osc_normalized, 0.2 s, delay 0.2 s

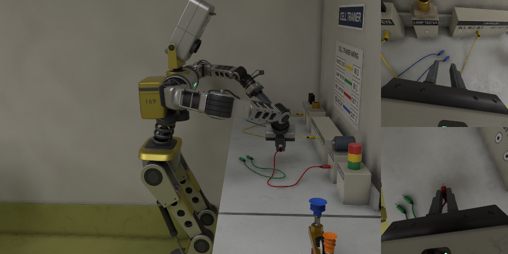R 472 -137 59, 6 56 -83, 99 -11 0, 12. L 438 285 152, 68 -24 -70, -34 -94 0, 28. Base. Camera 353 -1710 600, -15 95 -27, 99 14 -5

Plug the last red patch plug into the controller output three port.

[0.055, 0.003, 0.000, 0.004, -0.003, -0.229, 1.00, 0.000, 0.000, 0.000, 0.000, 0.000, 0.000, 0.50, 0.000, 0.000, 0.000]
